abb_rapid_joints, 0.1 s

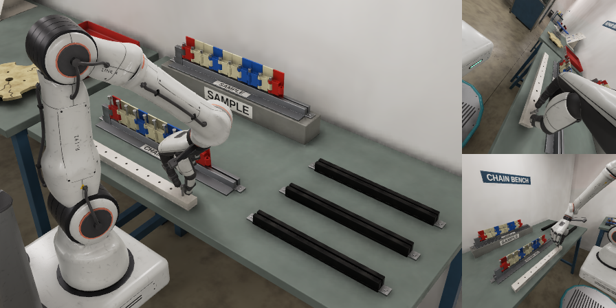R joints 14 -3 141 31 63 -150, 395 56 63, 10 -1 -100, 11 99 0, 7, tips 22 46 177, 23 88 178, 8 61 106, -14 57 94, -30 55 84. Torso joints 516. Base. Camera -471 -874 1097, 60 53 -60, 65 -76 -2
MoveAbsJ [13.6,-3.2,140.8,31.4,63.2,-149.8], vmax, fine, tool0;
g_MoveTo 7.4;
Set_thumb [21.6,46.0,176.7];
Set_index [22.7,88.0,178.3];
Set_middle [8.4,61.3,105.5];
Set_ring [-13.9,57.3,93.8];
Set_little [-30.5,55.3,84.3];
Set_torso [516.0];
Set_base [0.0,0.0,0.0];

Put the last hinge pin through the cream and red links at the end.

MoveAbsJ [13.7,-3.2,140.9,31.5,63.1,-150.0], vmax, fine, tool0;
g_MoveTo 1.7;
Set_thumb [21.6,50.0,176.7];
Set_index [23.7,82.9,178.3];
Set_middle [8.3,61.4,105.8];
Set_ring [-14.0,57.6,93.0];
Set_little [-30.2,55.4,84.4];
Set_base [-0.1,0.0,0.0];
